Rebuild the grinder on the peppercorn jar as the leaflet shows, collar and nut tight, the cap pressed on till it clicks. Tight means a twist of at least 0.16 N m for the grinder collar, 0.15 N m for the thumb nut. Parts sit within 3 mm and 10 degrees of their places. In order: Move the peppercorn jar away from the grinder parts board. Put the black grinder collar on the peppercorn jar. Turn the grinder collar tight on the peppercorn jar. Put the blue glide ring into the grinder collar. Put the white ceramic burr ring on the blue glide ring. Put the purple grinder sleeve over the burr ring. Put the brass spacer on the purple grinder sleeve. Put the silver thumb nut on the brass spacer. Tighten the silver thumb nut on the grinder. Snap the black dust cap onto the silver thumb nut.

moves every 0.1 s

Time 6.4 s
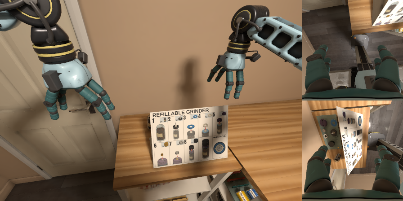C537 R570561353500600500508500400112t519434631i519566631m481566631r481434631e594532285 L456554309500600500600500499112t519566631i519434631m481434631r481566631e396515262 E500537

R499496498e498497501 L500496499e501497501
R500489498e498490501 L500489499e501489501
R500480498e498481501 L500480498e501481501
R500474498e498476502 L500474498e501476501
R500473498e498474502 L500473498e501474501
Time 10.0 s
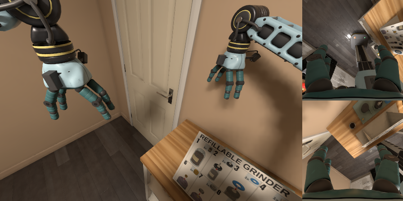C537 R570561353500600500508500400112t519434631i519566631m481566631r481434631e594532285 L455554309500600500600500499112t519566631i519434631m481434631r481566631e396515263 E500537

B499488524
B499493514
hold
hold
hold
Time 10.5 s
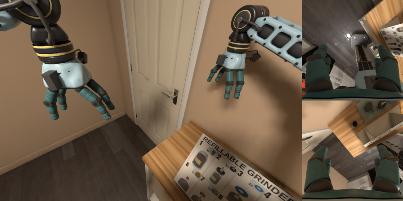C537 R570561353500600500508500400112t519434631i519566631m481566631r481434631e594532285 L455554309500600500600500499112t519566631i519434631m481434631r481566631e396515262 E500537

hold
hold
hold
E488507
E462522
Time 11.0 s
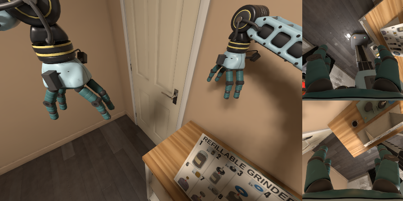C538 R569561354500600500509500400112t519434631i519566631m481566631r481434631e594532286 L455553308500600500600500500112t519566631i519434631m481434631r481566631e396515261 E500537

E429541
E402557
E391563
E400557
E428541
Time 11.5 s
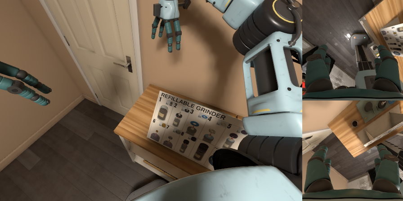C553 R507556374500600500552500415112t519434631i519566631m481566631r481434631e559527324 L424548283500600500590500545112t519566631i519434631m481434631r481566631e392510215 E473552

hold
hold
hold
hold
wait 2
R501500499t500501500i500499500m500499500r500501500 L502501499500499499500t500499500i500501500m500501500r500499500
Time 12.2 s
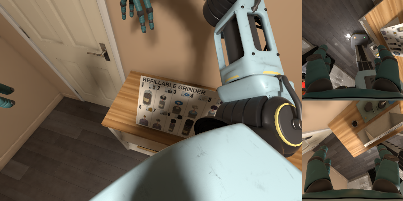C557 R487554375500600500563500423112t519434631i519566631m481566631r481434631e545526332 L418547273500600500583500557112t519566631i519434631m481434631r481566631e396508201 E465557

R502505499t500512500i500488500m500488500r500512500 L510506503497495493500t500488500i500512500m500512500r500488500
R503510499 L519514507494489485500
R504514500t500511500i500489500m500489500r500511500 L529522513491483475500t500489500i500511500m500511500r500489500
R505516501t500511499i500490499m500490499r500510499 L536527517488478469500t500498500i500505501m500505501r500495501
R505520501t500511500i500489500m500489500r500511500 L539527519485474466500t500484501i500524501m500524501r500476501
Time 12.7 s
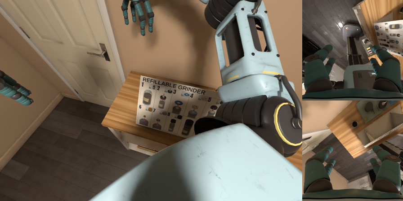C557 R488559375500600500563500423088t519448631i519553631m481553631r481447631e547528333 L427553277525597493570487570091t519554631i519446631m481446631r481554631e394511207 E465557

R506523501t500511500i500489500m500489500r500511500 L539524519482472466500t500496501i500506501m500506501r500494501e491517524
R507526501t500504500i500493500m500493500r500507500 L537520519480471466500t500482500i500526499m500526499r500474499e492518523
R508526501t500516499i500475498m500475498r500525498 L535517519478471467500t500505499i500492498m500492498r500508498
R508528501t500504500i500494500m500494500r500506500 L531514521475471469500
R507529501t500517498i500475496m500475496r500525496 L527513522473472470500
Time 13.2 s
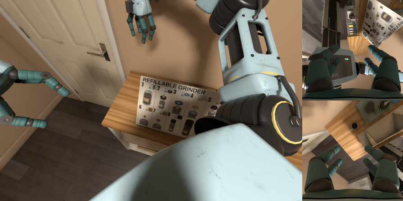C557 R491570376500600500563500423051t519465631i519532631m481532631r481468631e553532334 L444561285571569487528490596073t519546632i519457632m481457632r481543632e390519217 E465557

R507529501t500494500i500509500m500509500r500491500 L522512524471472471500
R507529501 L519512524470473472500e493526517
R508528501 L515512525469474472500e494526516
R508529501 L512512525467475473500
R508529501 L508514526466476474500
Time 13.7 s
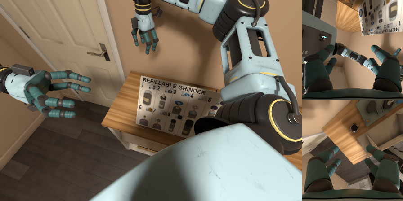C557 R494583377500600500563500423064t519460631i519540631m481540631r481460631e557538335 L453566296595530497493532595084t519550631i519450631m481450631r481550631e387530224 E465557

R508529501 L504517527465477474500
R507529501 L501520527464478474500
R507529501 L498523527464479474500e498529511
R507529501 L496526526463481475500
R507529502 L494529525463482475500
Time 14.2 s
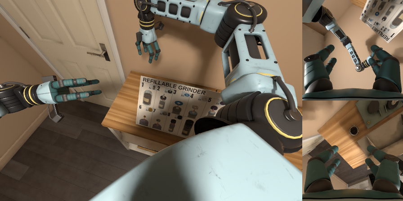C557 R497596379500600500563500423065t519459631i519541631m481541631r481459631e560543335 L453574309598497521490579561084t519550631i519450631m481450631r481550631e386542229 E465557

R508529502 L492534523462482474500
R507529501 L491538522462483474500
R507529501 L490543519461484474500
R507528501 L489546517461485474500
R508529501 L489550514461485473500
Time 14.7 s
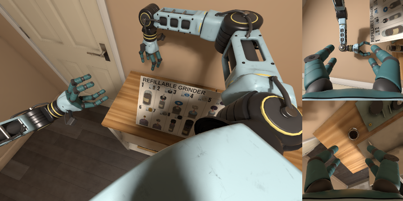C557 R500609380500600500563500423065t519459631i519541631m481541631r481459631e562547335 L449590320585482549516598508084t519550631i519450631m481450631r481550631e386556231 E465557

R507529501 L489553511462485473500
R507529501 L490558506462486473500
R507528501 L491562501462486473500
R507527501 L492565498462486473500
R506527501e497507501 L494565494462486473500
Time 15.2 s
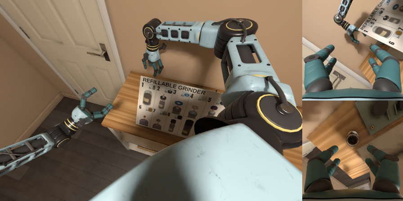C557 R503622381500600500563500423065t519459631i519541631m481541631r481459631e563552335 L444615324566487574556575464084t519550631i519450631m481450631r481550631e388570230 E465557

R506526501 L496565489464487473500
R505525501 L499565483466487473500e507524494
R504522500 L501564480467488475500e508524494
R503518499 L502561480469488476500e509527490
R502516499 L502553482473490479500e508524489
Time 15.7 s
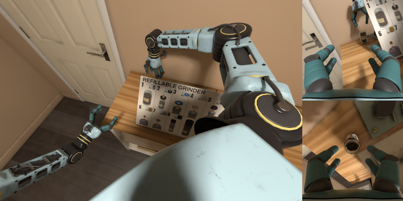C557 R505633382500600499563499423065t519459631i519541631m481541631r481459631e562555336 L443643318549507587584523450084t519550631i519450631m481450631r481550631e391581227 E465557

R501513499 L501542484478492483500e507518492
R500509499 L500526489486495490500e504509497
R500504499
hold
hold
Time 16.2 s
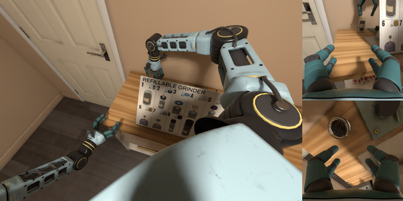C557 R505636382500600500563500423065t519459631i519541631m481541631r481459631e561556336 L443655314545517588589500455084t519550631i519450631m481450631r481550631e393586225 E465557

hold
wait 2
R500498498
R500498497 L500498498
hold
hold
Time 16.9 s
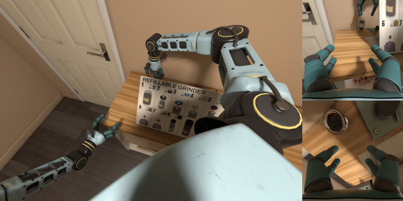C557 R505636382500600500563500423065t519459631i519541631m481541631r481459631e561556336 L443654314545517588589500455084t519550631i519450631m481450631r481550631e393586224 E465557

hold
hold
R502499504500516503500
R504499509499531506500
R506499513499543508500
R507500514499546508500 L501500499
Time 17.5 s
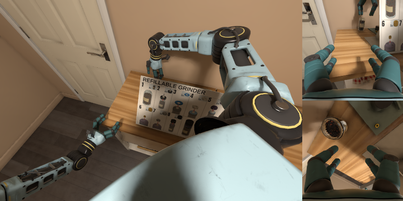C557 R506636385495600500539502408065t519459631i519541631m481541631r481459631e563557335 L443654314545517588589500455084t519550631i519450631m481450631r481550631e393586224 E465557

R506500514499547507500
R506500514499547507500
R506499514500547506500
R506499513500548505500e503498499
R506499513501548504500e499496501
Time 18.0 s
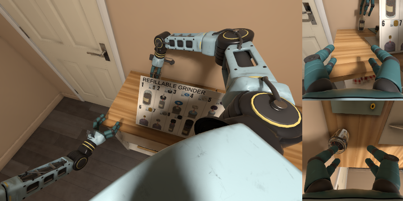C557 R508636391486599506469501405065t519459631i519541631m481541631r481459631e565557335 L443655314545517588589500455084t519550631i519450631m481450631r481550631e393586224 E465557

R505499514501548503500
R505499514501547502500
R504500513500547501500
R504499514500548501500
R504500513501546500500
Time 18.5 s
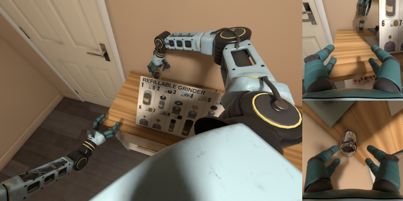C557 R510637398491599514414500449065t519459631i519541631m481541631r481459631e563557335 L443655314545517588589500455084t519550631i519450631m481450631r481550631e393586224 E465557

R504506510501536500500
R503513506501524500500
R501521502500512500500
R501526500 L500499499
R500528499
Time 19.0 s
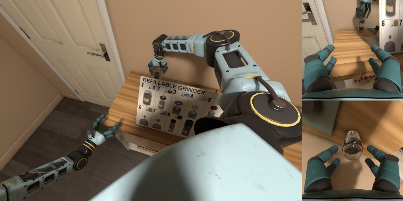C557 R511643402497599517402500482065t519459631i519541631m481541631r481459631e557560336 L443655314545517588589500455084t519550631i519450631m481450631r481550631e393586224 E465557

R500527498
R500518498501500500500
hold
R500502498
hold
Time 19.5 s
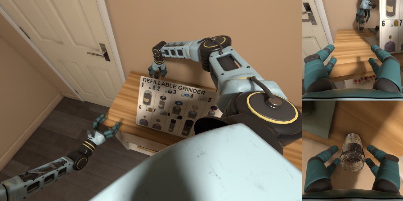C557 R511651402497598517401500483065t519459631i519541631m481541631r481459631e555564336 L443655314545517588589500455084t519550631i519450631m481450631r481550631e393586224 E465557

hold
Rt500505500i500495500m500495500r500505500
hold
Rt500505500i500495500m500495500r500505500
Rt500505500i500495500m500495500r500505500
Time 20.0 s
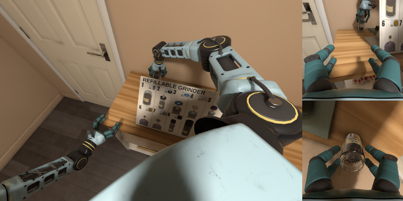C557 R511651402497598517402500483056t519464631i519537631m481537631r481463631e555564336 L443655314545517588589500455084t519550631i519450631m481450631r481550631e393586224 E465557

Rt500505500i500495500m500495500r500505500
Rt500505500i500495500m500495500r500505500
Rt500505500i500495500m500495500r500505500
Rt500505500i500495500m500495500r500505500
Rt500499500i500495500m500495500r500505500
Rt500501500i500498500m500498500r500502500
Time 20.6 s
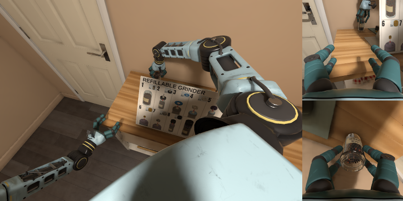C557 R511651402497598517402500483045t519469631i519530631m481530631r481469631e555564336 L443655314545517588589500455084t519550631i519450631m481450631r481550631e393586224 E465557

Rt500514496i500479494m500479494r500521494
Rt500528490i500462483m500462483r500539483
R500497498t500535484i500451472m500451472r500550471
R500487498r500548472
R497476497t499532486r500547473
R482473492
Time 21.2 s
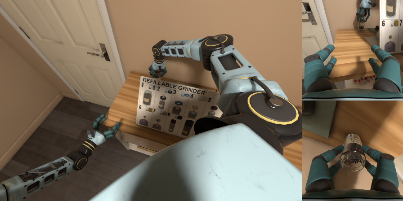C557 R511648401497598517402500483038t519473629i519528631m481528631r481473630e556563336 L443655314545517588589500455084t519550631i519450631m481450631r481550631e393586224 E465557

R465475486
R450484480
R442491477
R438496475e460499501
R439497473500499500500e459501499
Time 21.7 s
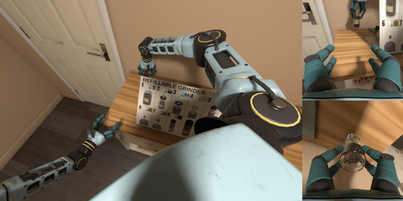C557 R491642394497598517401500483038t519473630i519528631m481528631r481473630e547560337 L443655314545517588589500455084t519550631i519450631m481450631r481550631e393586224 E465557

R441497469500497501500e461500498
R445498463500496501500
R450498457500493501500
R456498451500491500500
R464497445500488500500
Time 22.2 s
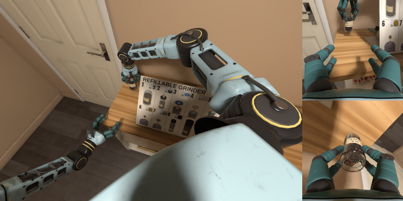C557 R468641379496598517403500476038t519473630i519528631m481528631r481473630e534559336 L444654314545517588589500455084t519550631i519450631m481450631r481550631e393586224 E465557

R471498441500486500500
R478498437500485500500
R484498435500484500500
R487498435499483500500
R489500436499482500500e494496499
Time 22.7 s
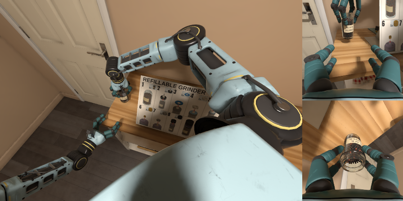C557 R457641353492598516411501455038t519473630i519528631m481528631r481473630e532556336 L444654314545517588589500455084t519550631i519450631m481450631r481550631e393586224 E465557

R490508442499484500500e488499497
R492515452499487500500
R495521469499492500500
R499522485
R501518496
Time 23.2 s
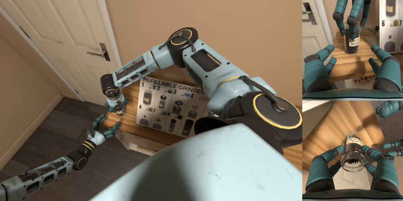C557 R454648335490598514420500440038t519473630i519528631m481528631r481473630e527559335 L444655314545517588589500455084t519550631i519450631m481450631r481550631e393586225 E465557

R502512499
R502506499
hold
R501500499
hold
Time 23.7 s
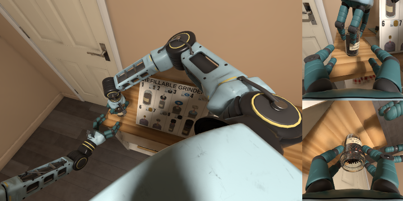C557 R454651335490598514420500440038t519473630i519528631m481528631r481473630e527560334 L443655314545517588589500455084t519550631i519450631m481450631r481550631e393586225 E465557

hold
Rt499517495i500473490m500473490r500526490
Rt500501500i500501500m500501500r500501500
R501499499t500498500i500502500m500502500r500498500
R501497499t500496500i500504500m500504500r500496500
R500488499t500489500i500509500m500510500r500490500
R501475500t499486501i500512500m500512500r500487500
R503459504500497500500t499489501i500510500m500510500
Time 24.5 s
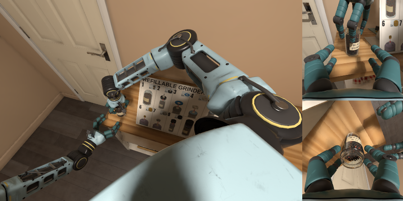C557 R454647335490598514420500440057t519463630i519537631m481537631r481464631e528559335 L444655314545517588589500455084t519550631i519450631m481450631r481550631e393586224 E465557

R507449509500492499500t499496501i500505500m500504500r500495500
R513446521499484497500i500501500
R520448531499477496500
R524452539498472495500
R526454543498469495500
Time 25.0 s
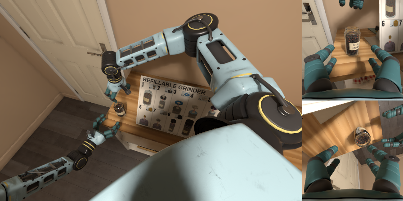C557 R459626344490599510437502422066t518459631i519541631m481541631r481458631e538549337 L443655314545517588589500455084t519550631i519450631m481450631r481550631e393586225 E465557

R526455544498468494500
R526455544498467494500
R528456544498466494500
R530458543498464495500
R536464540499460495500
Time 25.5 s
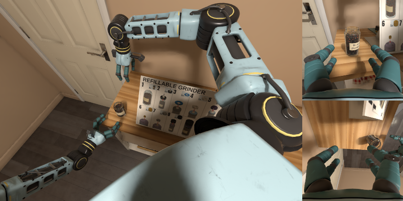C557 R471607363494600503482502402066t518459631i519541631m481541631r481458631e547544337 L443655314545517588589500455084t519550631i519450631m481450631r481550631e393586224 E465557

R541472535499456495500e515492498
R546484527500453496500e521494498
R549494519500452496500e527499497
R552506509500452497500
R553515502501453498500
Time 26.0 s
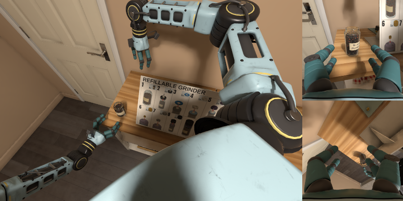C557 R490601375499600500549501413066t518459631i519541631m481541631r481458631e558542336 L443654314545517588589500455084t519550631i519450631m481450631r481550631e393586224 E465557

R555524496501452499500
R556530491500452499500
R556533488500452499500
R556534487500452499500
R555534487500452499500
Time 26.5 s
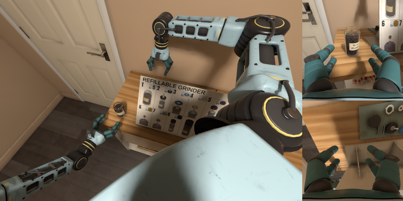C557 R514613372499600501594501467066t518459631i519541631m481541631r481458631e578548329 L443654314545517588589500455084t519550631i519450631m481450631r481550631e393586224 E465557

R556535487500452499500
R556535487500452499500
R556534487500452500500
R555534487500452500500
R556534487500452499500
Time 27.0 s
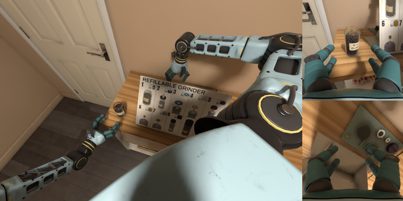C557 R538629367499600501593500537066t518459631i519541631m481541631r481458631e594554318 L443654314545517588589500455084t519550631i519450631m481450631r481550631e392586224 E465557

R555534487500452499500
R555534487500452499500
R553535487500454500500
R550535489500457500500
R537533491500469500500
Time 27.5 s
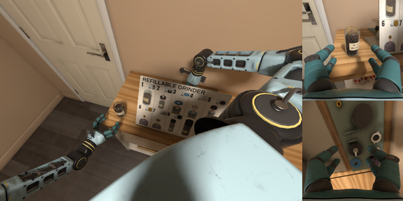C557 R561645362499600500547500588066t518459631i519541631m481541631r481458631e603555307 L443654314545517588589500455084t519550631i519450631m481450631r481550631e392586225 E465557

R522530494500481499500
R509520496
hold
R500502499501499500500
hold
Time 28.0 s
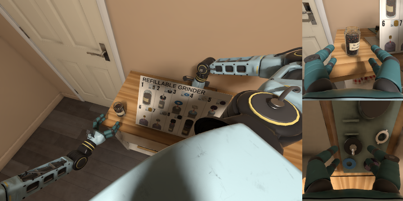C557 R567653361500600500531500595066t518459631i519541631m481541631r481458631e603555307 L443655314545517588589500455084t519550631i519450631m481450631r481550631e393586224 E465557

hold
R499506499i500499500m500499500r500501500 L504501507
R499513499t500507500i500488500m500488500r500512500 L508503516
R498520500t500503500i500497500m500497500r500504500 L512505525
R498521500t500511499i500484499m500484499r500516499 L514506530
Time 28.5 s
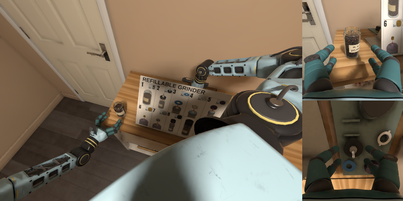C557 R567657361500600500531500595056t518463631i519535631m481535631r481464631e601556310 L445655319545517588589500454084t519550631i519450631m481450631r481550631e395588228 E465557

R498521500t500499500i500503500m500503500r500498500 L515506531
R499519499 L515506529
R499513499 L514505526
Ri500504500 L512504523
Rr500498500 L508502515
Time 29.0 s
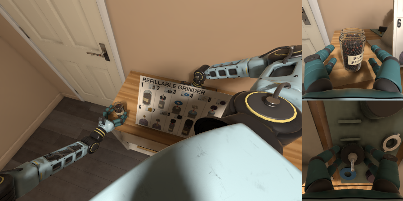C557 R566664361500600500531500595059t518462631i519538631m481537631r481463631e598557313 L452658332545517588589500454084t519550631i519450631m481450631r481550631e404592237 E465557

L504501507
hold
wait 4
R500499498 L500500498
hold
hold
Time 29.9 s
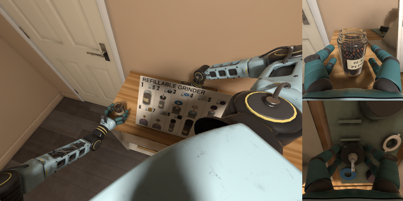C557 R566664361500600500531500595059t518462631i519538631m481538631r481462631e598557313 L453659334545517588589500455084t519550631i519450631m481450631r481550631e406593239 E465557

hold
Rt500505500i500495500m500495500r500505500 Lt500496500i500505500m500505500r500495500
hold
Rt500505500i500495500m500495500r500505500 Lt500496500i500505500m500505500r500495500
Rt500505500i500495500m500495500r500505500 Lt500496500i500505500m500505500r500495500
Rt500505500i500495500m500495500r500505500 Lt500496500i500505500m500505500r500495500
